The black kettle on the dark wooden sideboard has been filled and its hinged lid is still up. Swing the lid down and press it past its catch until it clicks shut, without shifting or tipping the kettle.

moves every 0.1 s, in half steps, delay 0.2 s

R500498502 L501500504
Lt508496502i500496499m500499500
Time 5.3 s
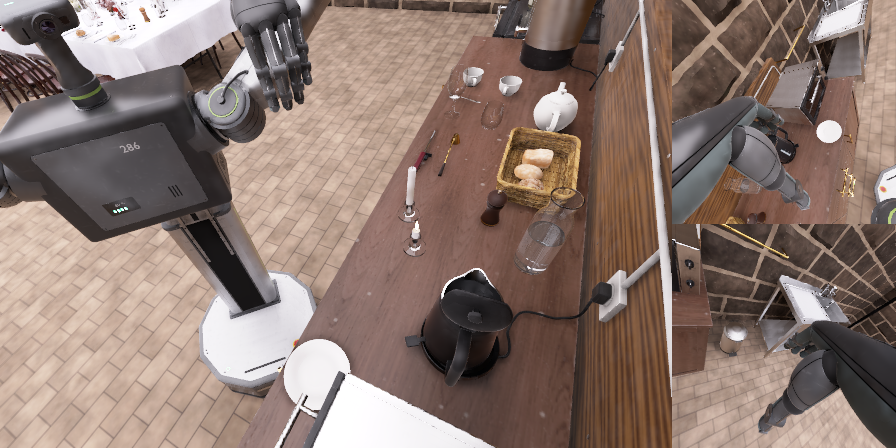C549 R301610249500600500531500405114t518487647i525624648m505625649r485625645l467623622e233610303 L467564384500600500469500595114t518513647i525376648m505376649r485375645l467377622e501538479

Lt544469501i502482492m500489498r500496499l500499500
Lt568433484i504466480m500473495r498486495l497495497
R499498504 Lt558404460i506461471m500459486r496465483l492488492
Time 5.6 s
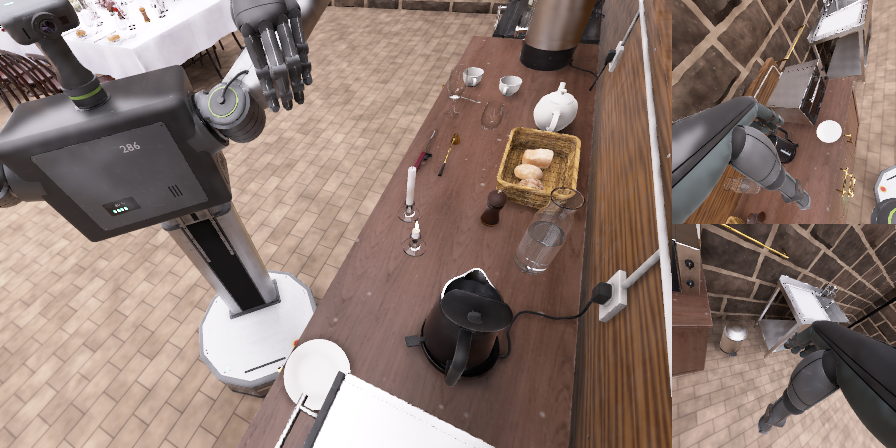C549 R301610249500600500531500405114t518487647i525624648m505625649r485625645l467623622e233610302 L467564384500600500469500595114t520512647i525375648m505375649r485375645l467377622e501539479

Lt510399445i505473477m500458476r495465480l488481484
Lt478428457m501478485r496473479l489481481
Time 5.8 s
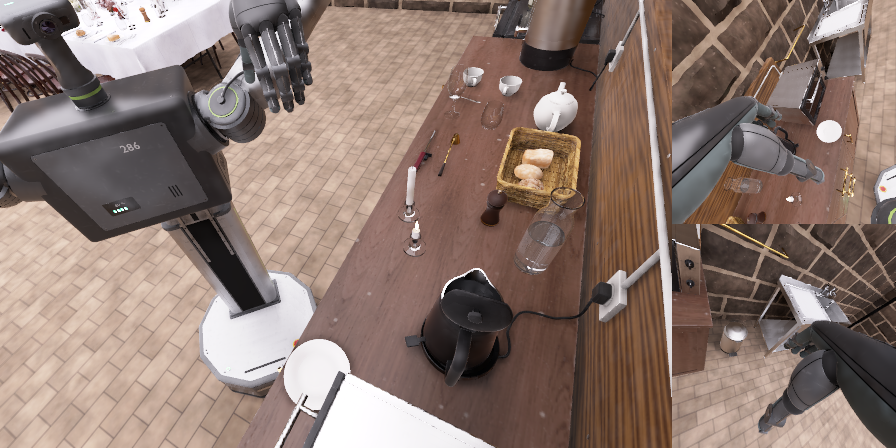C549 R301610249500600500531500405114t518487647i525624648m505625649r485625645l467623622e233610302 L467564384500600500469500595105t564482647i527358640m505362647r485369643l466376622e501539479

Lt478468481i501494493m501488489r498490491l495493493
Lt488492497i499498498m500496496l498498497
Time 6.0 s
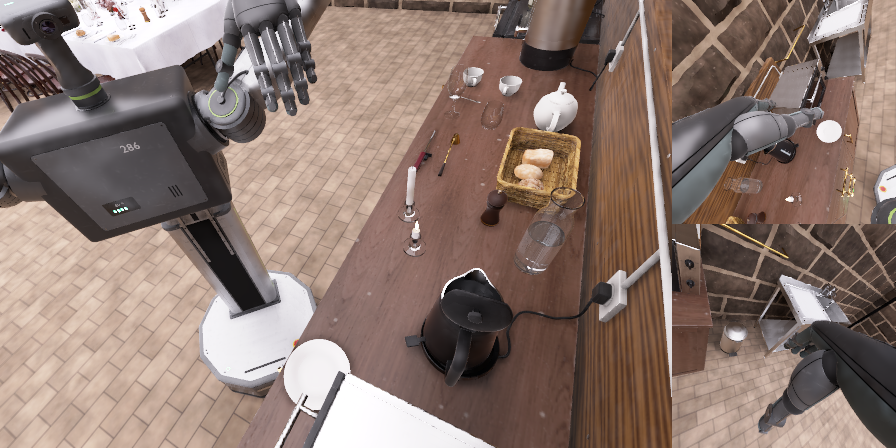C549 R301610249500600500531500405114t518487647i525624648m505625649r485625645l467623622e233610302 L467564384500600500469500595060t595412609i531337624m505332635r481342630l459365614e501539479

Lt497510509i492525519m499527517r500513511l500504503
Lt491526515i489566532m499585521r503561524l503530518
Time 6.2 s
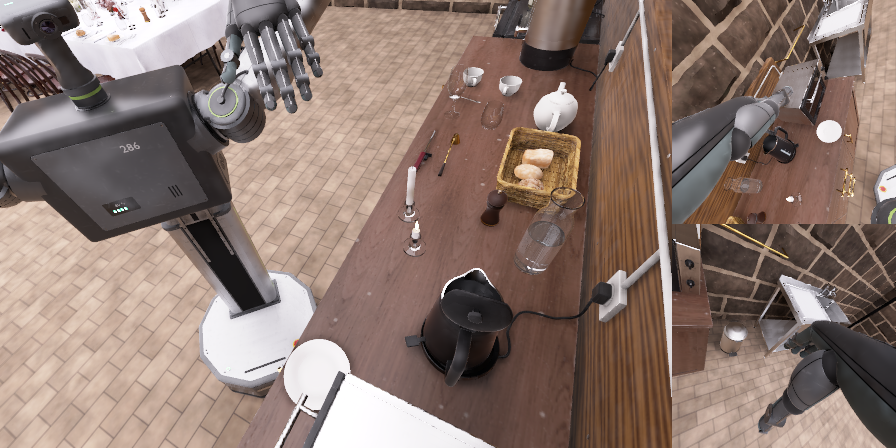C549 R300610249500600500531500405114t518487647i525624648m505625649r485625645l467623622e233610303 L467564384500600500469500595034t573380590i531334621m505323627r479331620l453355604e501539479

Lt479542513i491596524m501617481r507607497l513575509
Lt465550499i497575508m503589445r508599450l518589472
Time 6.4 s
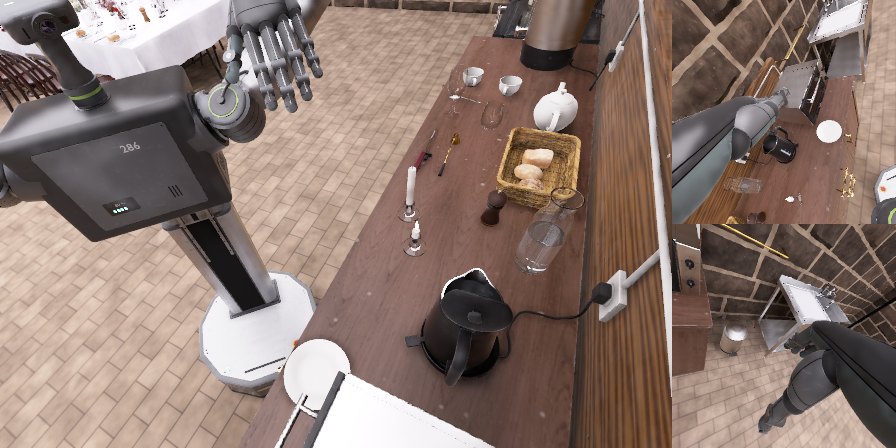C549 R301610249500600500531500405114t518487647i525624648m505625649r485625645l467623622e233610303 L467564384500600500469500595024t569385597i526348634m505339639r479341628l454361610e501539479

Lt468539491i501538497m502538450r505553436l513559448
Lt478525491i500511498m501507479l509518458
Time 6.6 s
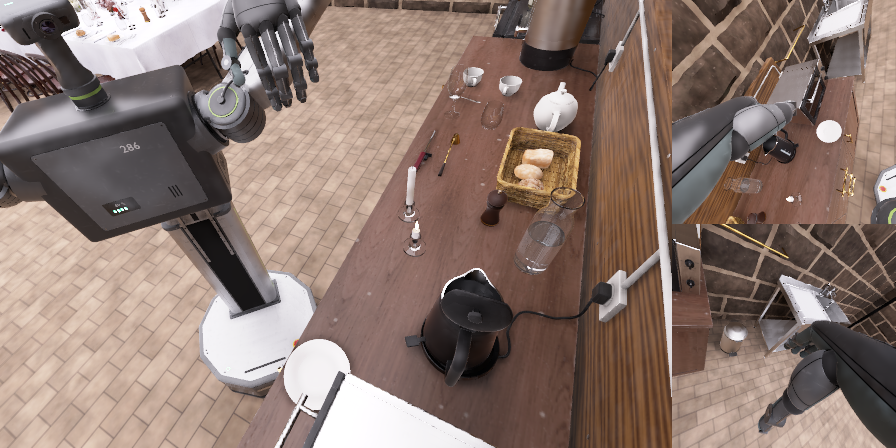C549 R301610249500600500531500405114t518487647i525624648m505625649r485625645l467623622e233610303 L467564384500600501469500595000t559404606i519398653m505410643r483399642l460395625e501539479

Lt490511496m501501492r500500489
R500498502 Lt495505499i500505499m500500495r500500498l501500495
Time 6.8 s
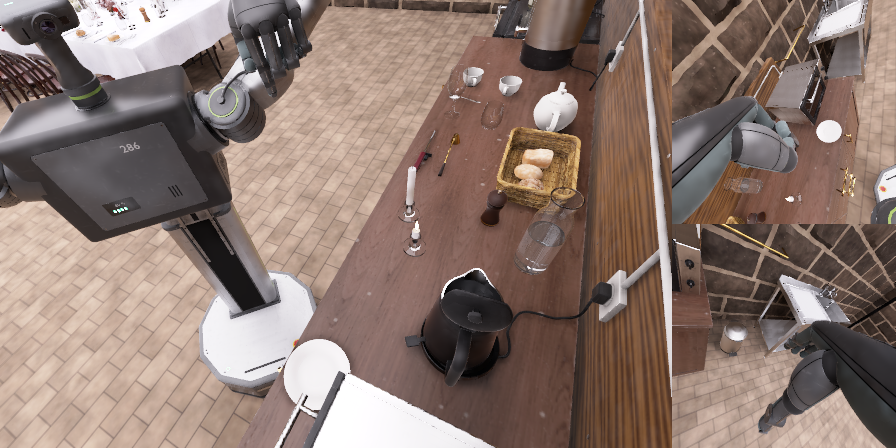C549 R300610249500600500531500405114t518487647i525624648m505625649r485625645l467623622e233610303 L467564384500600500469500595000t536435601i520435651m507447596r488452591l470453589e501539479

L510498491t498503499i501506498
L525498475498500499500
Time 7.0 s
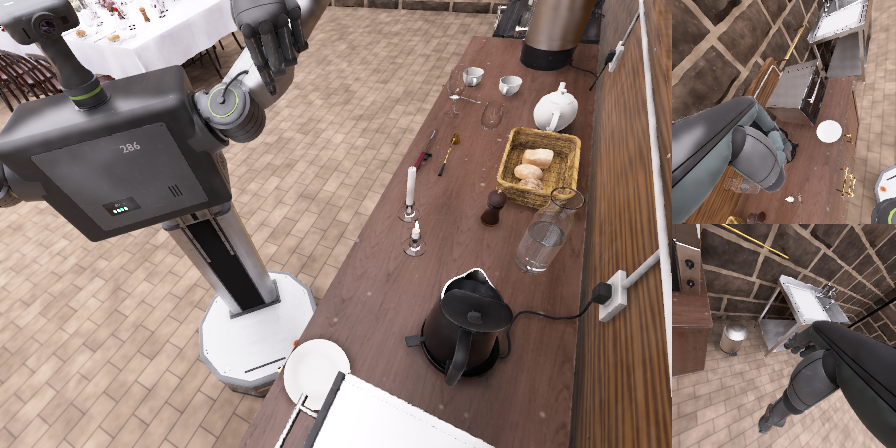C549 R300610249500600500531500405114t518487647i525624648m505625649r485625645l467623622e233610303 L467564384500600500469500595000t527445596i519437650m507448592r488452579l473454573e501539479

L548502453497502497500
L567506432494502493500
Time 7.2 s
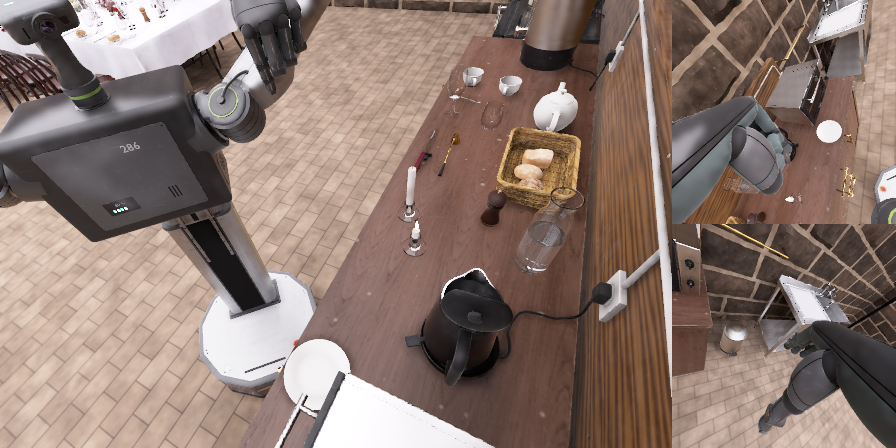C549 R300610249500600500531500405114t518487647i525624648m505625649r485625645l467623622e233610302 L467564383500600500469500595000t525447596i521444648m507448589r488452579l473454571e502538478

L582512415494502493500i500498501
L589516410494500493500
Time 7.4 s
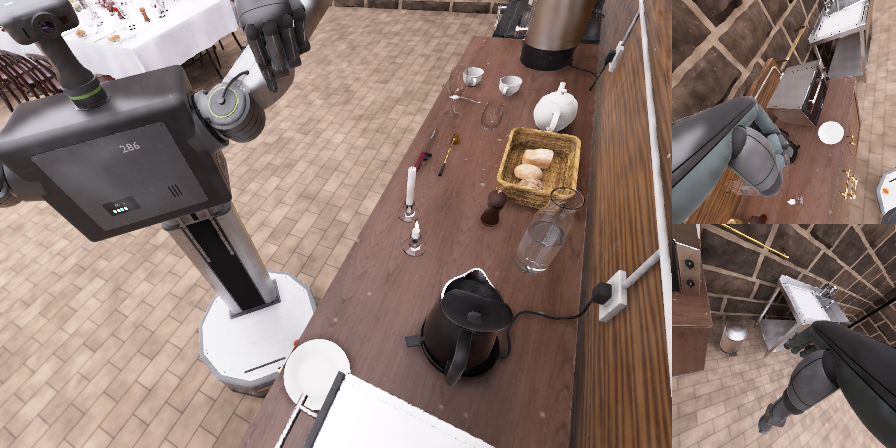C549 R300610249500600500531500405114t518487647i525624648m505625649r485625645l467623622e233610302 L470564381501600500469500595000t525448596i521446647m507448588r488452579l474454571e504539476

L591522409492498494500
L591530411492498494500
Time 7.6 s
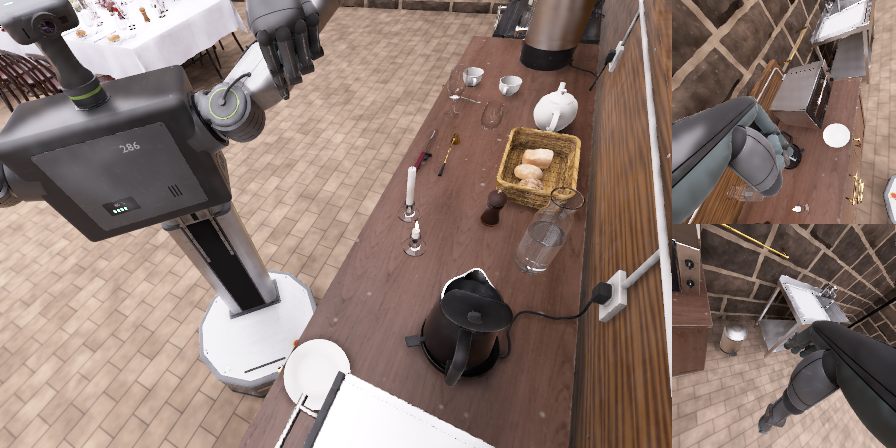C549 R300610249500600500531500405114t518487647i525624648m505625649r485625645l467623622e233610302 L476565374502600499470502595000t525448596i521446647m507448588r488452579l474454571e509540470

L591538411492496494500
L594546413492496494500
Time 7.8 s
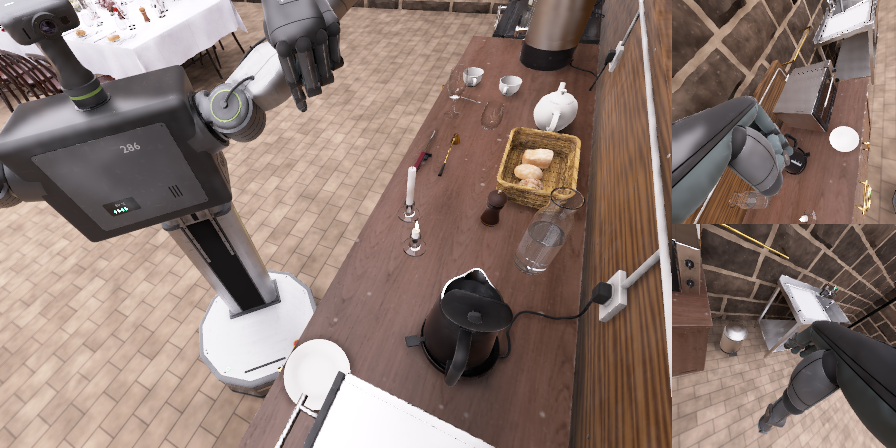C549 R301610249500600500531500405114t518487647i525624648m505625649r485625645l467623622e233610302 L483566367503600498470503595000t525448596i521444648m507448588r488452579l474454571e514542464

L594552416494494493500e564574420
L593558419492492494500e560580425
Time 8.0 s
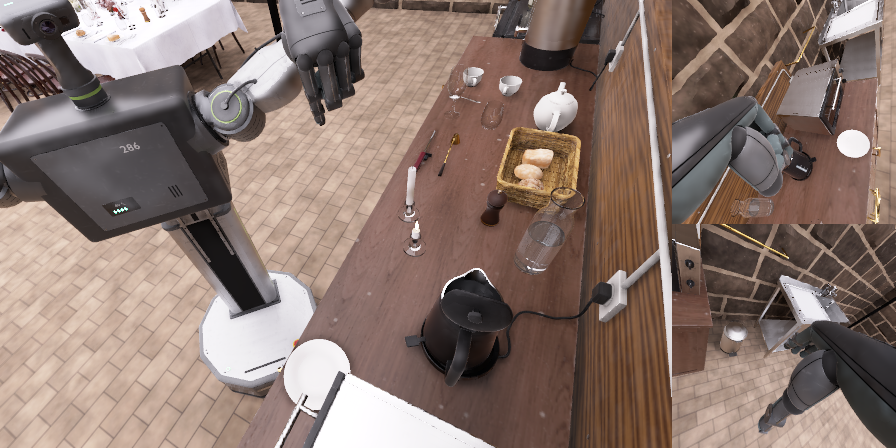C549 R301610249500600500531500405114t518487647i525624648m505625649r485625645l467623622e233610303 L490569360504600496470505595000t525448596i521444648m507448588r488452579l474454571e520547457

L594566423494490493500e540566447
L593574427495490495500e539572451
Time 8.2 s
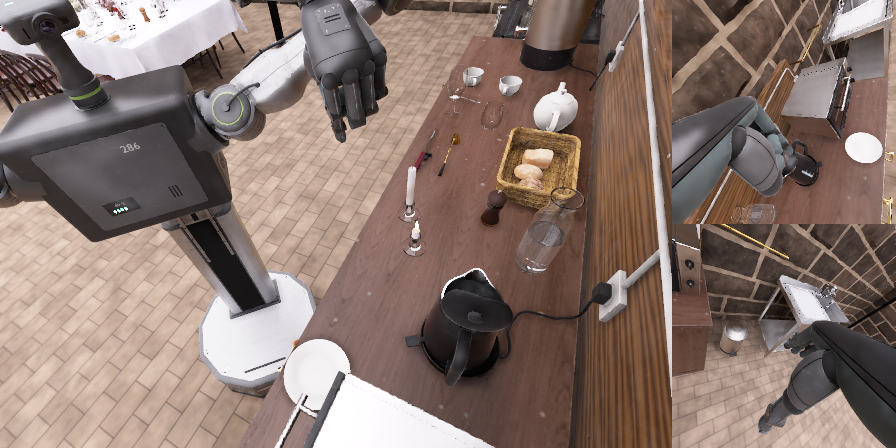C549 R301610249500600500531500405114t518487647i525624648m505625649r485625645l467623622e233610303 L499573351506600494468507595000t525448596i521444648m507448588r488452579l474454571e528555448

L592580431495488495500e539586449
L591588436495488495500e542600444
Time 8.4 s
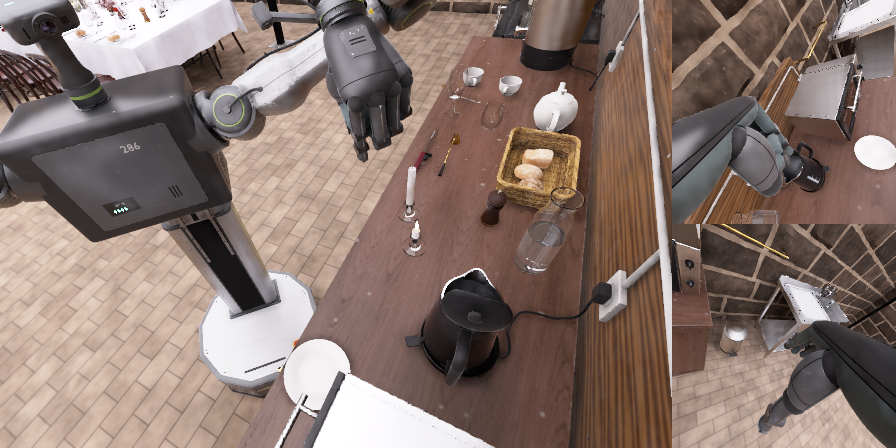C549 R301610249500600500531500405114t518487647i525624648m505625649r485625645l467623622e233610303 L507579345507600493466509594000t525448596i521444648m507448588r488452579l474454571e531560445

L593596442497486495500e539610451
L592604448497486495500
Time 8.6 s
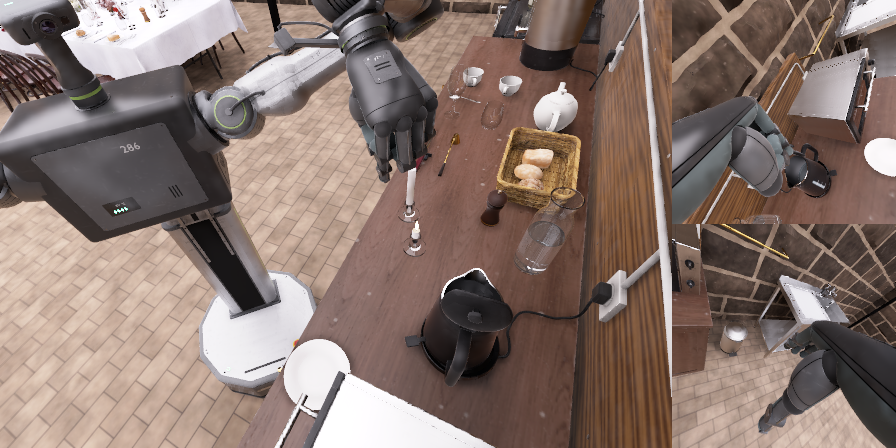C549 R301610249500600500531500405114t518487647i525624648m505625649r485625645l467623622e233610303 L512583340508599493464510593000t525448596i521444648m507448588r488452579l474454571e533563443

L584602458499486494500
L573592469499486496500
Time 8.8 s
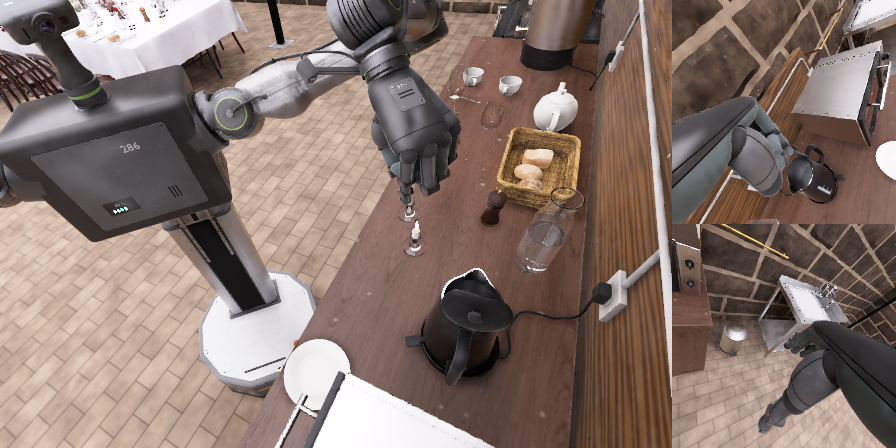C549 R301610249500600500531500405114t518487647i525624648m505625649r485625645l467623622e233610303 L520590335509599492461511591000t525448596i521444648m507448588r488452579l474454571e536570439

L551568481499490496500
L531540492
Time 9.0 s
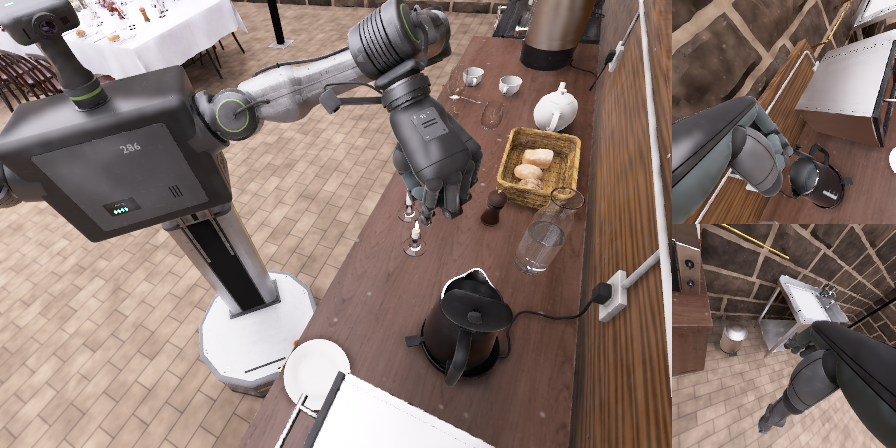C549 R301610249500600500531500405114t518487647i525624648m505625649r485625645l467623622e233610303 L527599331510599492458512590000t525448596i521444648m507448588r488452579l474454571e538578436

hold
L503504503500498498500
